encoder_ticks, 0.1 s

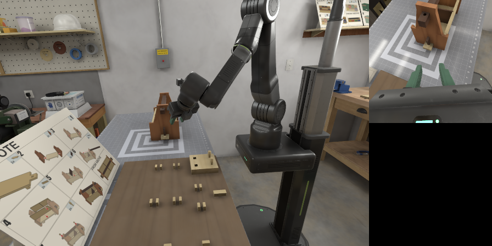R joints -37 27 103 -45 68 125, 491 87 162, 29 -60 -74, -90 -43 0, 38. Torso joints 533. Base. Camera 479 835 453, -2 -93 -38, -100 4 -5
1624,2353,3215,1539,2827,3474,38,533,0,0,2048

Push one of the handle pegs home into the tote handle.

1565,2325,3286,1509,2768,3477,38,533,0,0,2048
